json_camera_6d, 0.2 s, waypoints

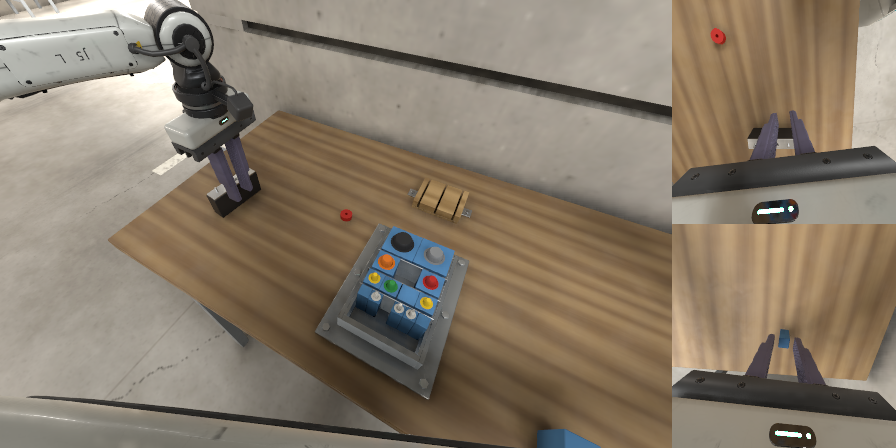R 638 145 424, 0 63 78, 54 -66 52, 35. L -187 -68 531, 0 62 78, -49 69 -54, 22. Base. Head 5 52. Camera 485, 0 -62 -78
{"right": {"position": [0.638, 0.145, 0.424], "rotation": [-0.840, -0.422, 0.339, 0.542, -0.656, 0.525], "gripper": 0.035}, "left": {"position": [-0.187, -0.068, 0.531], "rotation": [0.874, 0.379, -0.305, -0.486, 0.686, -0.542], "gripper": 0.022}, "base": [0.000, 0.000, 0.000], "head": [0.095, 0.899]}

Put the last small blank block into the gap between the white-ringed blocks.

{"right": {"position": [0.628, 0.132, 0.410], "rotation": [-0.839, -0.426, 0.339, 0.544, -0.658, 0.520], "gripper": 0.010}, "left": {"position": [-0.187, -0.068, 0.530], "rotation": [0.873, 0.384, -0.300, -0.487, 0.681, -0.547], "gripper": 0.022}, "base": [0.000, 0.000, -0.001], "head": [0.095, 0.899]}
